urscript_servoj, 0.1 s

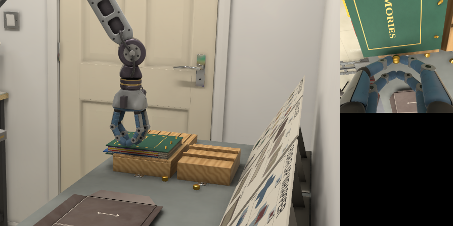R joints 68 34 115 1 32 26, 446 -460 921, 0 1 -100, -8 -100 -1, 12, tips 18 -14 146, 18 14 146, -18 6 143, -18 -6 143. Torso joints 461. Camera -889 -939 1304, 94 26 -21, 27 -96 4
servoj([1.1834, 0.5860, 2.0051, 0.0091, 0.5555, 0.4616])
rq_move(231)
set_thumb([0.018, -0.014, 0.146])
set_index([0.018, 0.014, 0.146])
set_middle([-0.018, 0.006, 0.143])
set_ring([-0.018, -0.006, 0.143])
set_torso([0.461])

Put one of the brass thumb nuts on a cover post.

servoj([1.1863, 0.6445, 1.8744, 0.0036, 0.6235, 0.6639])
rq_move(255)
set_thumb([0.018, -0.002, 0.141])
set_index([0.018, -0.002, 0.139])
set_middle([-0.018, -0.002, 0.140])
set_ring([-0.018, 0.002, 0.140])
